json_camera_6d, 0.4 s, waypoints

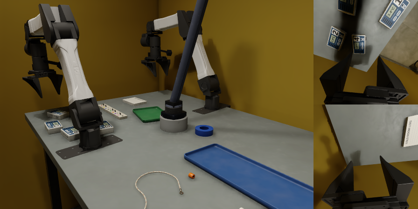R 24 -162 1409, 3 97 24, -77 17 -61, 75. L -423 -44 1048, 4 97 26, -66 22 -72, 70. Camera 346, -1 -96 -27
{"right": {"position": [0.024, -0.162, 1.409], "rotation": [0.633, 0.168, -0.756, -0.774, 0.173, -0.609], "gripper": 0.075}, "left": {"position": [-0.423, -0.044, 1.048], "rotation": [0.748, 0.146, -0.647, -0.662, 0.217, -0.717], "gripper": 0.070}}

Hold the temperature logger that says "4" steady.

{"right": {"position": [0.024, -0.162, 1.409], "rotation": [0.633, 0.168, -0.756, -0.774, 0.173, -0.609], "gripper": 0.075}, "left": {"position": [-0.426, -0.011, 1.105], "rotation": [0.898, 0.099, -0.428, -0.439, 0.247, -0.864], "gripper": 0.070}}
